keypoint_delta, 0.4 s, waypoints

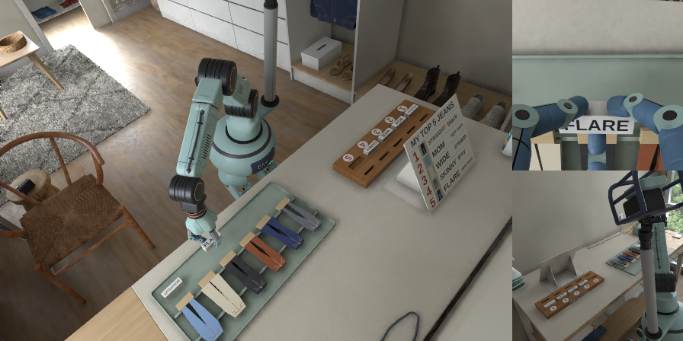R -293 927 564, -1 100 0, 96 1 27, 25, tips 0 -18 146, 16 9 145, -21 12 147. Base. Camera 1001, -11 74 66, 99 15 0

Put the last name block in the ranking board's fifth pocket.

R530484513513498492483499478t500503499i495497498m511494496 B500500500
